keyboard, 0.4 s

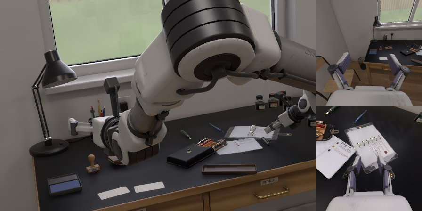R 404 640 1733, -50 57 65, 73 -12 67, 45. L -165 296 935, -46 7 89, 89 11 45, 96. Camera 691, -3 28 96, 100 9 0

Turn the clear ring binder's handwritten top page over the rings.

R> d4 f20
